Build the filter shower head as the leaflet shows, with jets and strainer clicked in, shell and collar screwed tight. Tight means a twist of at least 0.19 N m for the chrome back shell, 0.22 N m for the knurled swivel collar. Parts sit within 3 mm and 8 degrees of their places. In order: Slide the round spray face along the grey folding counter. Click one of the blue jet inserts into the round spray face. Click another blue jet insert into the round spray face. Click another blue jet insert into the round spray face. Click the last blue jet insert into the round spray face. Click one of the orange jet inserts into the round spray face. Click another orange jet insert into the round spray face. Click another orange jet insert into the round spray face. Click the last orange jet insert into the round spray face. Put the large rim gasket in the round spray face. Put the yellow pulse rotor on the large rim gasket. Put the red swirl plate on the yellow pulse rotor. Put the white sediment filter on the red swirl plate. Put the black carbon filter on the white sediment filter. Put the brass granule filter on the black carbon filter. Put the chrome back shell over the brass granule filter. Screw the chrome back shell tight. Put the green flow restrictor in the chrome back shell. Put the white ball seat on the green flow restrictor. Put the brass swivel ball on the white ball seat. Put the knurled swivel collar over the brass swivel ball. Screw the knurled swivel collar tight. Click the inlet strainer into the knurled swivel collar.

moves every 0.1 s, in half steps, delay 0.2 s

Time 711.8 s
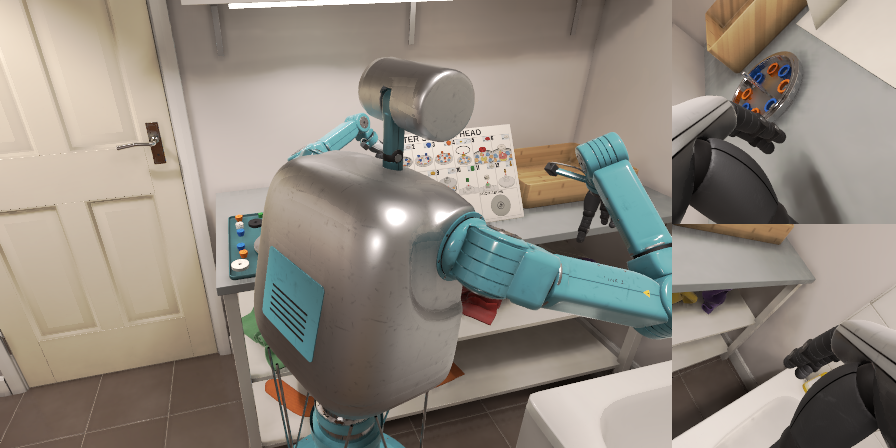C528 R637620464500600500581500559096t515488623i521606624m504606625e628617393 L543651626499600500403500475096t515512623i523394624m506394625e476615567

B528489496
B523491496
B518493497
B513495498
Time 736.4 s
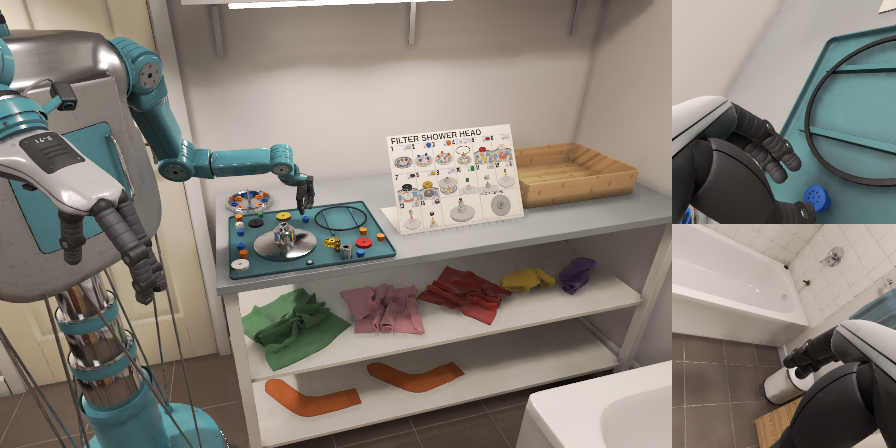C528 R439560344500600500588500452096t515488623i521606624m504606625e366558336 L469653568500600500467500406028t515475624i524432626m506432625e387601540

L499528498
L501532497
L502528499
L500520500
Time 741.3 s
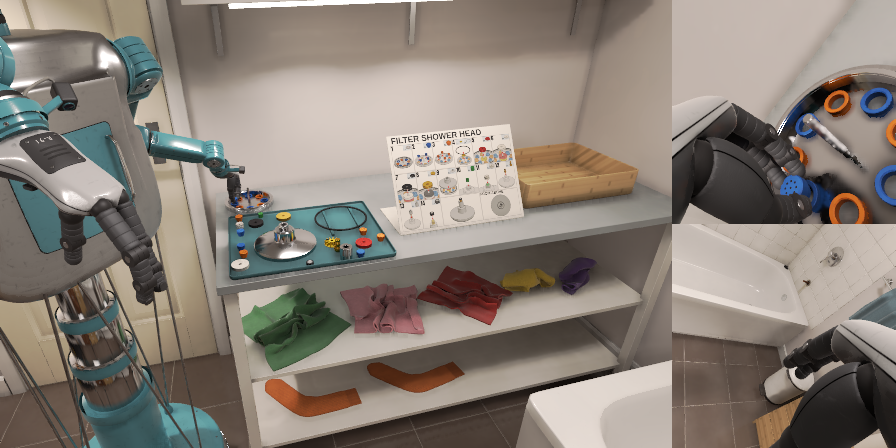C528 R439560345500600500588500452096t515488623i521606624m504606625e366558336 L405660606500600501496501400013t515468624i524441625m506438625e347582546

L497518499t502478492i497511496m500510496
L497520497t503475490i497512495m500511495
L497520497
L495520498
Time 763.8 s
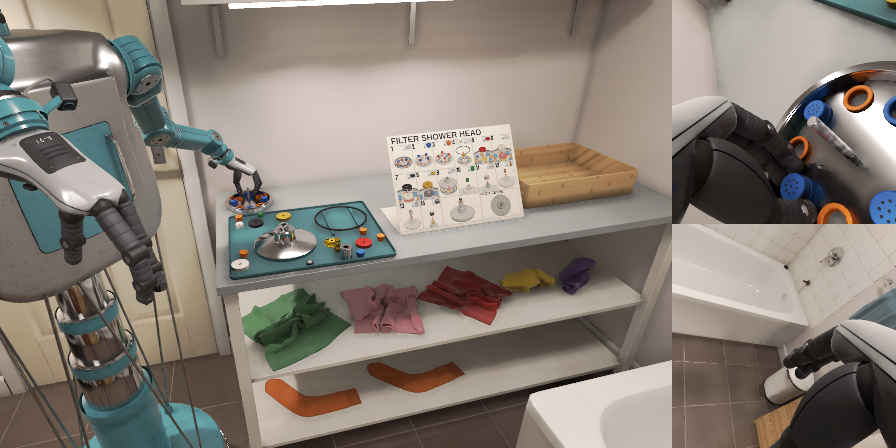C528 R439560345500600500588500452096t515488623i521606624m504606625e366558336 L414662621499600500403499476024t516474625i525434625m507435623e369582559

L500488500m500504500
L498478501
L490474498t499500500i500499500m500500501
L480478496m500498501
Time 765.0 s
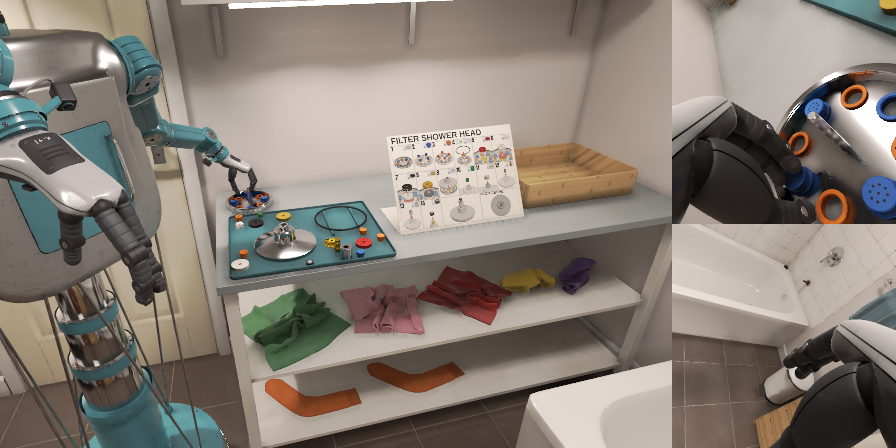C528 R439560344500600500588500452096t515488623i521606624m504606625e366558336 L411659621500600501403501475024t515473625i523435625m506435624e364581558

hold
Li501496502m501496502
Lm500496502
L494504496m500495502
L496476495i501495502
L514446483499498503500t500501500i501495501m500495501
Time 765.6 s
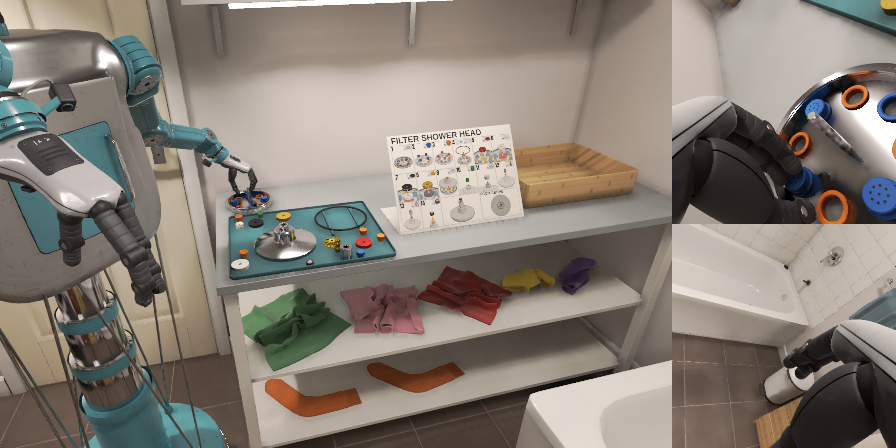C528 R439560344500600500588500452096t515488623i521606624m504606625e366558336 L411659621501600501403502475023t515473625i523435625m507435625e365582558

L540424458500494500500i500499500m500499500
L561430431500490500500i500501499m500501499e444486477
L575446418498488501500e464502473
L584458414498484501500m500502499e485520472
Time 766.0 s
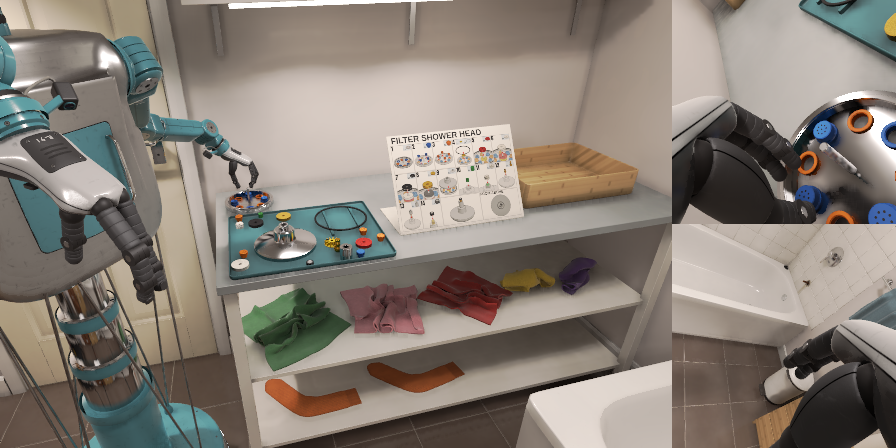C528 R439560345500600500588500452096t515488623i521606624m504606625e366558336 L414650617500600501404500473029t515474625i524430627m507429626e355578556

L586468409499482498500m500501500e503532472
L587474406499482498500e518542472
L588480408499480498500e535550471
L589484410500478500500e551558468
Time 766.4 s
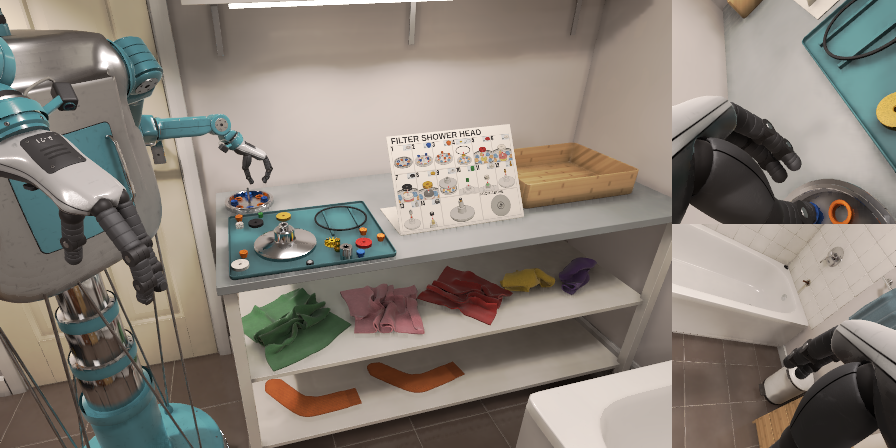C528 R439560345500600500588500452096t515488623i521606624m504606625e366558336 L431640598499600500407499463028t515474625i524432626m507431625e350581550

L589486410500478500500
L590490407500478500500
L590494407500478500500
L588496408500478500500
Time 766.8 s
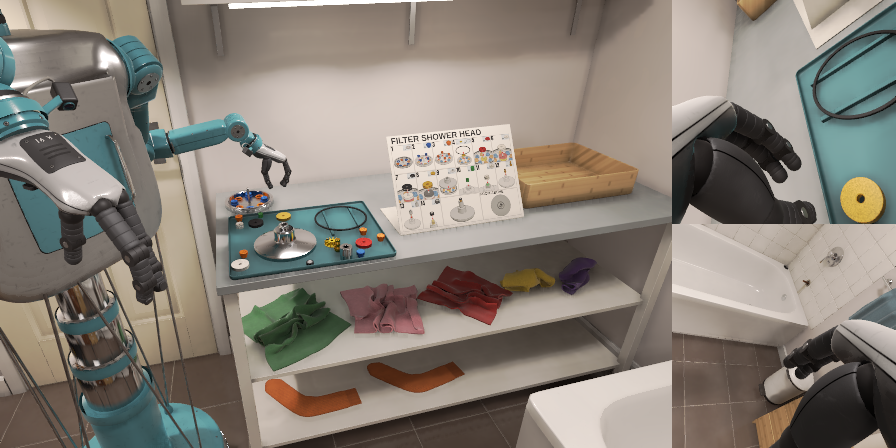C528 R439560345500600500588500452096t515488623i521606624m504606625e366558336 L449636579499600500414500449028t515474625i524432626m507432625e360593543

L588498408500478500500
L588502408500478500500
L587506406500478500500
L587508406500480500500
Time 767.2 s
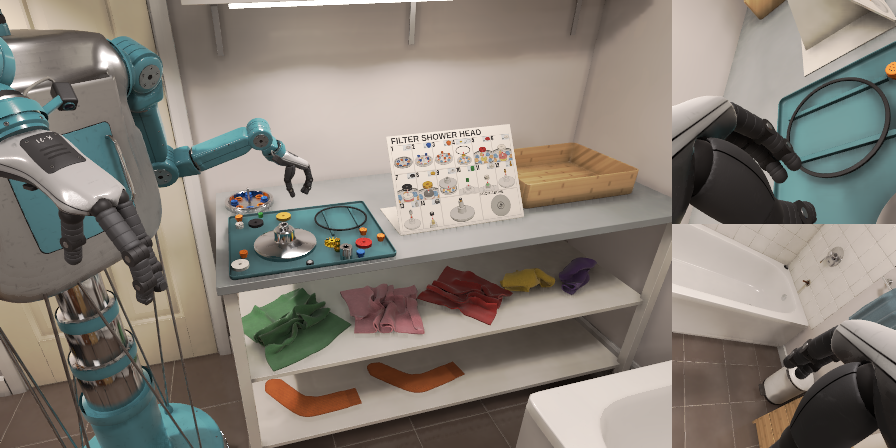C528 R439560345500600500588500452096t515488623i521606624m504606625e366558336 L468635559500600500423500436028t515474625i524432626m507432625e379603533

L588512408500480500500
L588518408500482500500
L586526409500484500500e587490439
L582536410500484500500e583480460
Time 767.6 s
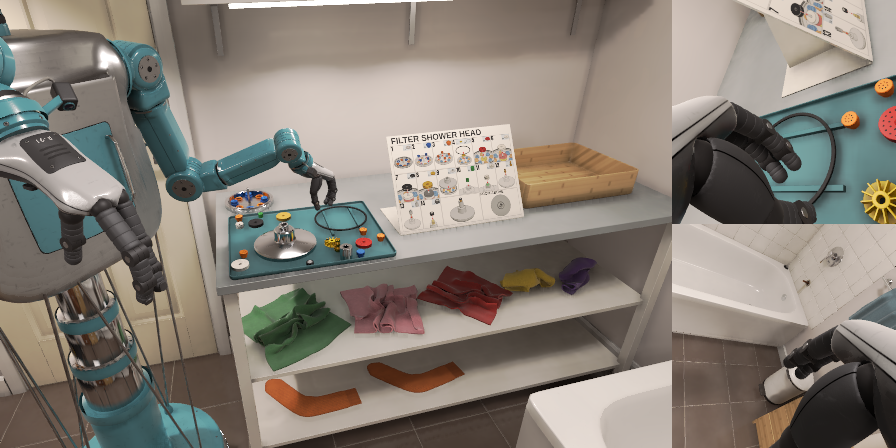C528 R439560345500600500588500452096t515488623i521606624m504606625e366558336 L487637539500600500434499425028t515474625i524432626m507432625e400607520

L578548419500486500500e577474461
L562554437499490498500e561476460
L537556459499494498500
L515546480
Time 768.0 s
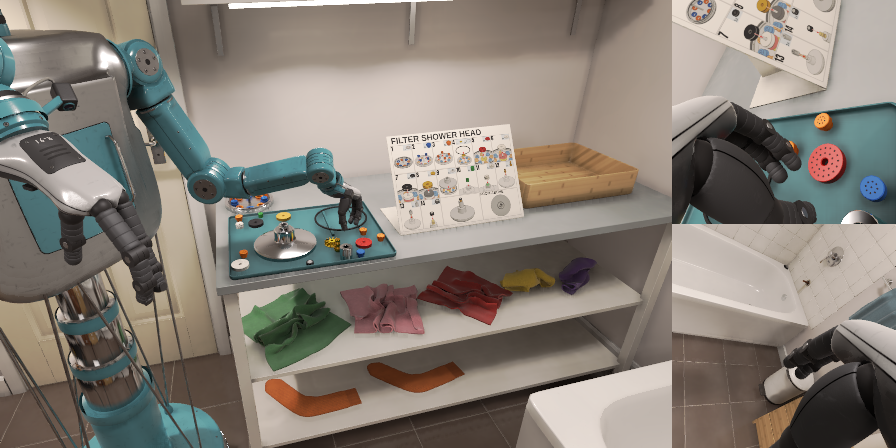C528 R439560344500600500588500452096t515488623i521606624m504606625e366558336 L503643522499600500443499418028t515474625i524432626m507432625e418603509

L505524491
hold
hold
hold
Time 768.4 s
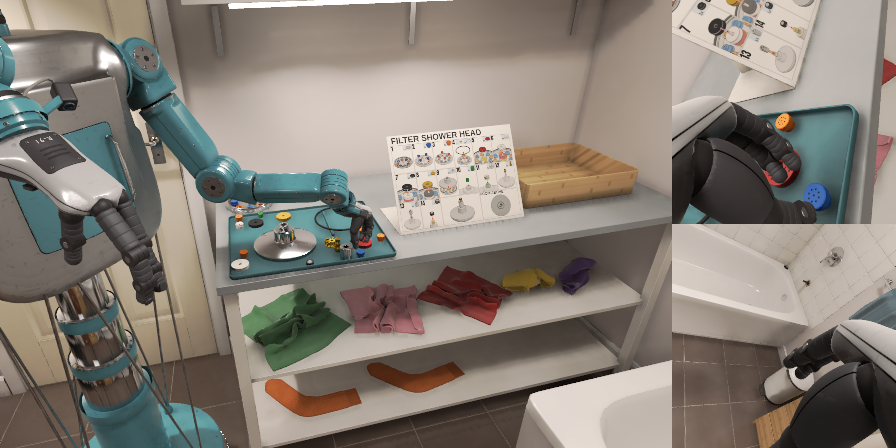C528 R439560345500600500588500452096t515488623i521606624m504606625e366558336 L510653515499600500446500416028t515474625i524432626m507432625e424601504

L499514503
L501526502
L500530500
L500526500
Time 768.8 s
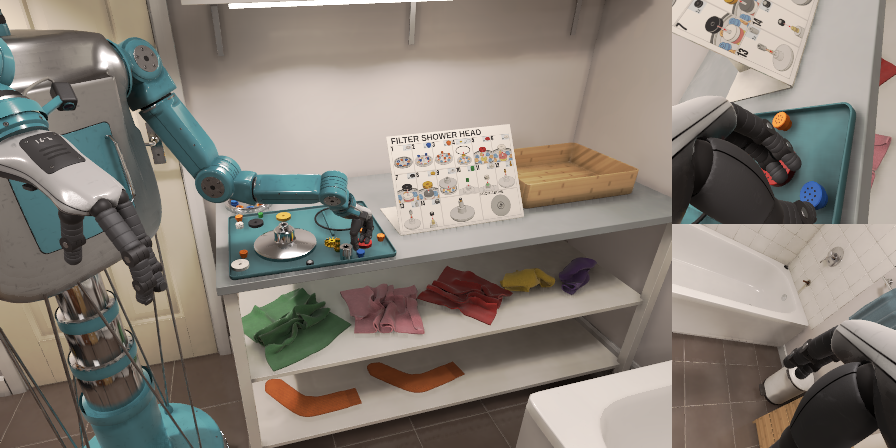C528 R439560344500600500588500452096t515488623i521606624m504606625e366558336 L510655515499600500446499416028t515474625i524432626m507432625e424601504

L500520500
L500514500
hold
hold
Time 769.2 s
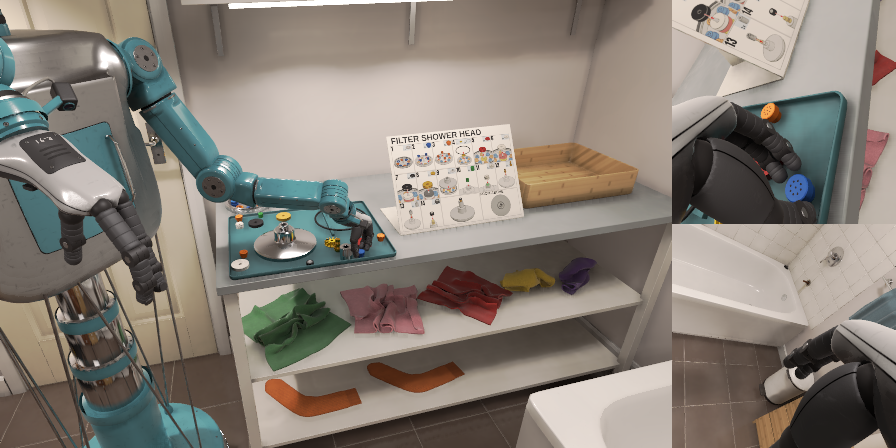C528 R439560344500600500588500452096t515488623i521606624m504606625e366558336 L510660515499600500446500416027t515474625i524432626m507432625e424601504

Lt501497500i500504500m500503500
Lt501495500i500506500m500505500
Lt501495500m500505500
Lt500495500i500506500m500505500
Lt500500499i499501500m500505500
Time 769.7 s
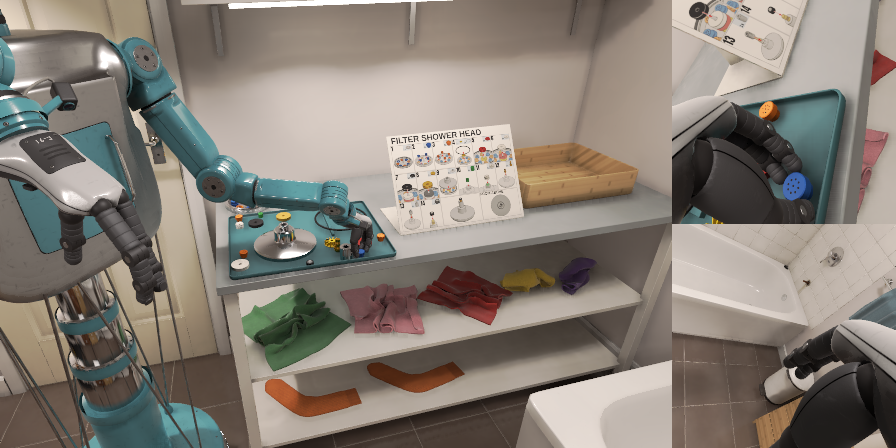C528 R439560344500600500588500452096t515488623i521606624m504606625e366558336 L510661515500600500446499416022t515471625i524435626m507434625e424601504

Lm500503500
Lt501489497i499506498m500504498
Lt502479494i499511497m499507496
Lt502479494
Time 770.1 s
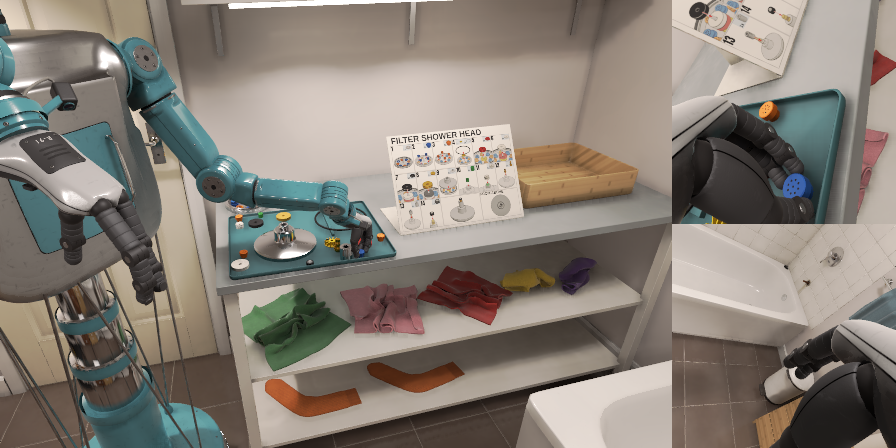C528 R439560345500600500588500452096t515488623i521606624m504606625e366558336 L510661515500600500446500416018t515471624i524437626m507439626e424601504

Lm499508496
Lt502483494i497511496m500507497
hold
hold
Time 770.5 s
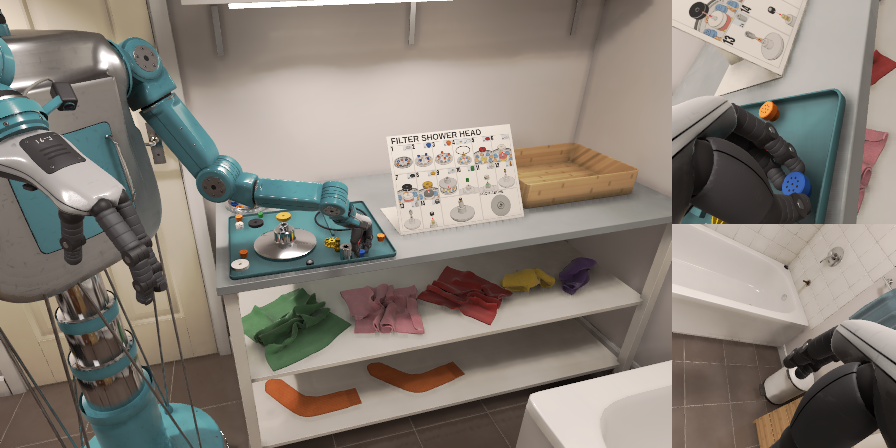C528 R439560344500600500588500452096t515488623i521606624m504606625e366558336 L510661515500600500446499416014t515467624i525438626m506439625e424601504

L500470500
L497438503
L474422525500502500500
L447424548500504500500t503480494i498512496m500508497
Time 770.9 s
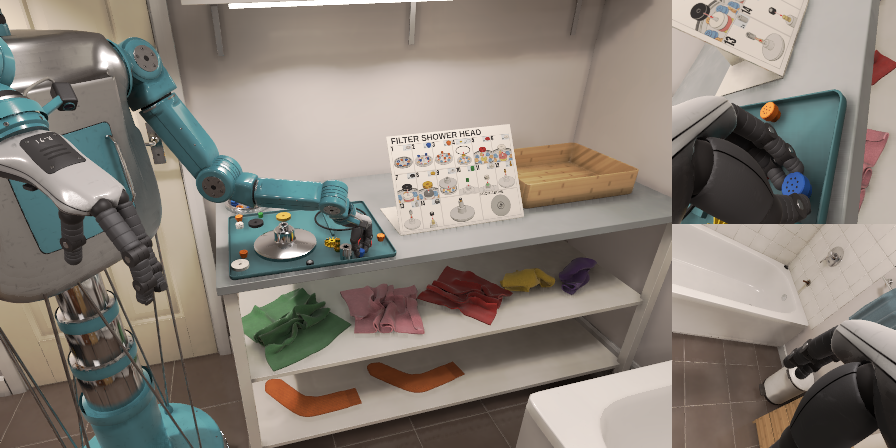C528 R439560345500600500588500452096t515488623i521606624m504606625e366558336 L510659515500600500446500416014t514467624i524438626m506439625e424601504

L424442569500508500500t503478492i498513495m500509496
L410462582500510500500t504475491i498515495m500510496
L403478587501512502500m499511495e401514573
L402486588501514502500e398504575
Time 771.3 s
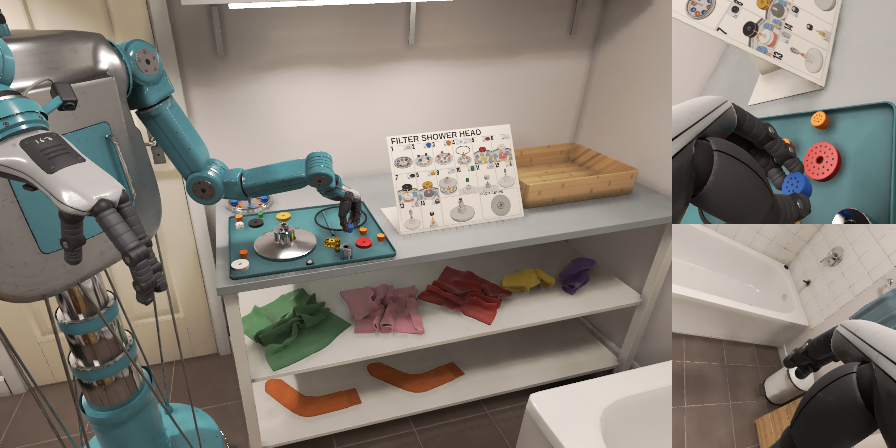C528 R439560344500600500588500452096t515488623i521606624m504606625e366558336 L500644523500600500444500417014t514467624i524438626m506439625e413605511

L403492587500514500500e395494569
L404496589500514500500
L404500589501516502500
L402504590501516502500e391462556
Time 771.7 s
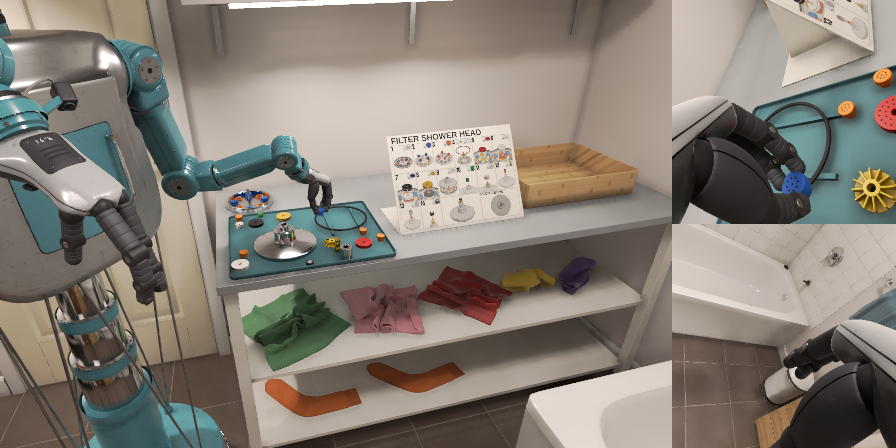C528 R439560345500600500588500452096t515488623i521606624m504606625e366558336 L482640539500600500437500423013t514467624i525438626m505439625e391607526

L402508588500514500500e389442570
L402510588500514500500e393430564
L403512587500516500500
L403516587500514500500
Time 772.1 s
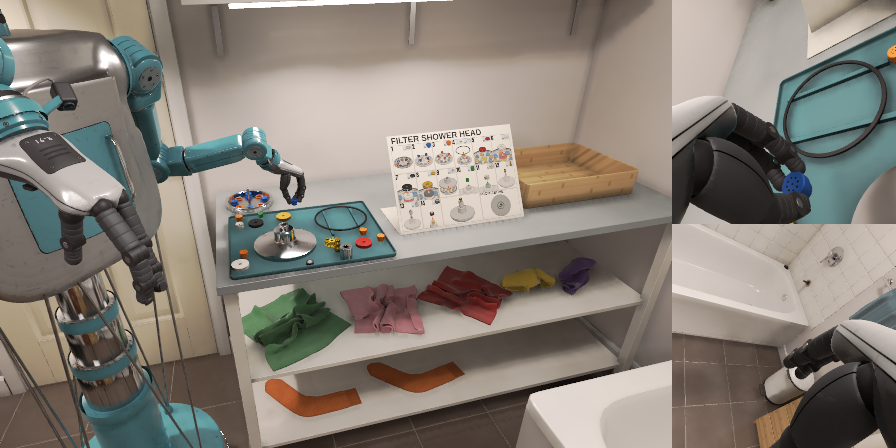C528 R439560344500600500588500452096t515488623i521606624m504606625e366558336 L459641561500600500427500431013t514466624i525438626m505440625e368598539

L405522587500512500500
L405528587500512500500i496515494e441438520
L408536583500512500500e457442522
L415542575500510500500
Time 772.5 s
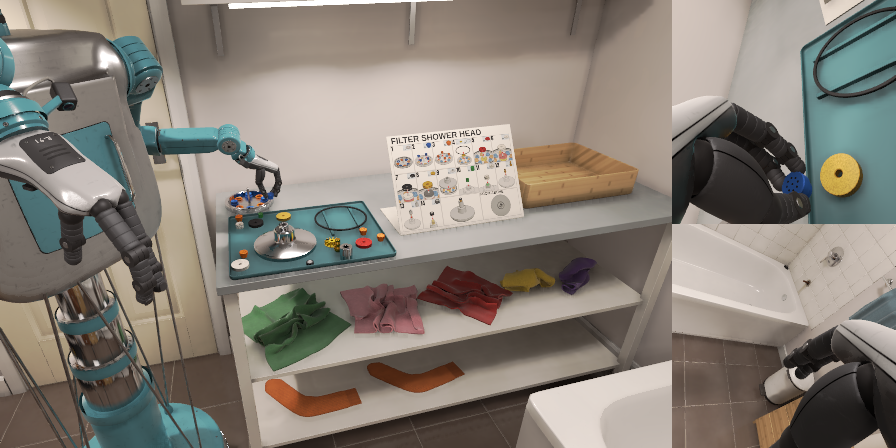C528 R439560344500600500588500452096t515488623i521606624m504606625e366558336 L439644579500600500420500439013t514467624i525438626m505440625e350584546

L438548557500506500500
L463546534
L483530516
hold
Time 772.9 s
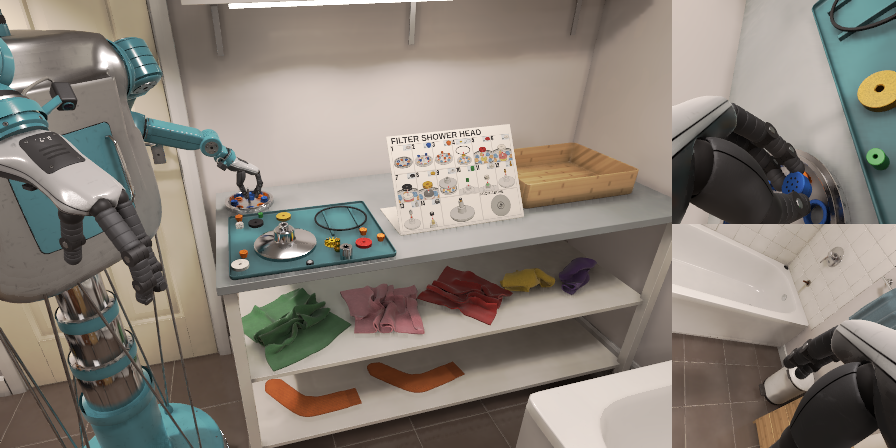C528 R439560345500600500588500452096t515488623i521606624m504606625e366558336 L421653595500600500416500445013t514467624i525438626m505440625e344573552

Lt504483494i497512496m501506498
hold
Lt504483494
hold
